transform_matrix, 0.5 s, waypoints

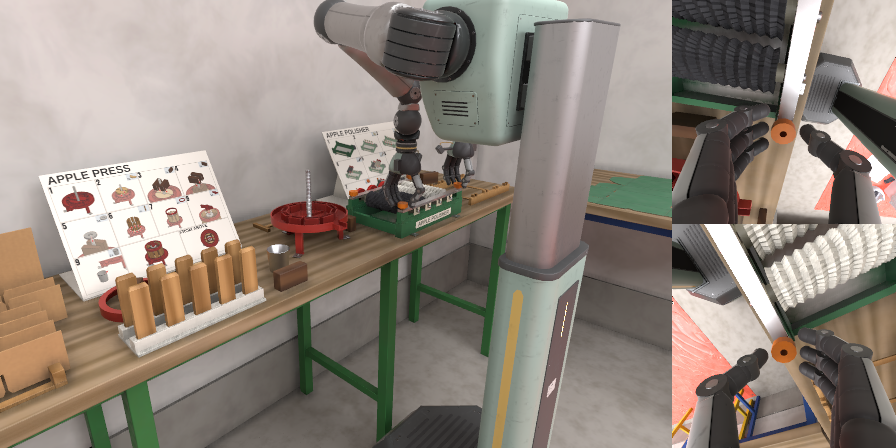R 332 -408 113, 0 0 -100, 93 -36 0, 36, tips 0 -28 145, 23 25 146, 0 26 146, -23 25 146. L 333 -99 112, 0 1 -100, -99 -10 0, 35, tips 0 28 145, 23 -25 147, 0 -25 147, -23 -25 147. Base. Camera -423 928 499, 67 -66 -34, -70 -71 -1
right matrix: 0.365 0.931 -0.003 0.332 0.931 -0.365 -0.003 -0.408 -0.004 -0.002 -1.000 0.113; gripper: 0.036; thumb: 0.000 -0.028 0.145; index: 0.023 0.025 0.146; middle: 0.000 0.026 0.146; ring: -0.023 0.025 0.146
left matrix: 0.104 -0.995 -0.001 0.333 -0.995 -0.104 0.007 -0.099 -0.007 0.001 -1.000 0.112; gripper: 0.035; thumb: 0.000 0.028 0.145; index: 0.023 -0.025 0.147; middle: 0.000 -0.025 0.147; ring: -0.023 -0.025 0.147
base: 0.000 0.000 0.000

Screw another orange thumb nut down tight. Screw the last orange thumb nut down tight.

right matrix: -0.684 0.729 -0.004 0.337 0.729 0.684 -0.003 -0.407 0.000 -0.005 -1.000 0.114; thumb: 0.000 -0.027 0.145
left matrix: 0.932 -0.363 -0.004 0.335 -0.363 -0.932 0.009 -0.097 -0.007 -0.007 -1.000 0.111; middle: 0.000 -0.026 0.146
